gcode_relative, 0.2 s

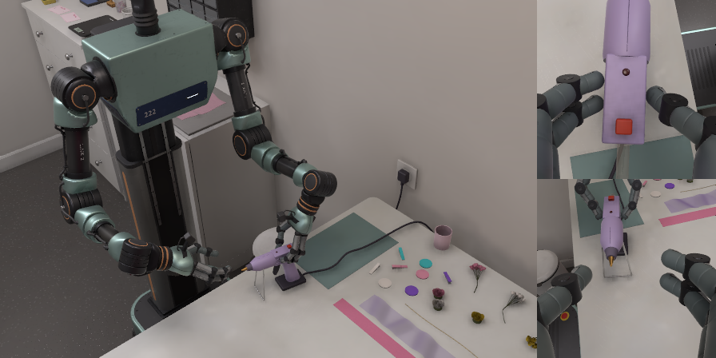R 470 -117 942, 19 84 -50, 97 -23 0, 59, tips 0 -39 145, 12 38 146, -12 38 147. L 486 81 864, -12 -50 -86, -98 22 1, 36, tips 0 26 144, 12 -27 146, -12 -27 146. Camera 1469 -655 2030, -65 47 -59, 62 79 -6

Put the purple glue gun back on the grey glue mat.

T1 G91 G1 X0.0 Y0.0 Z0.0 A0.0 B0.0 C0.0 S59.8
T2 G91 G1 X-0.4 Y-0.6 Z-1.2 A0.0 B0.0 C0.0 S43.2
T2 M100 (middle) 0.0 1.5 0.9
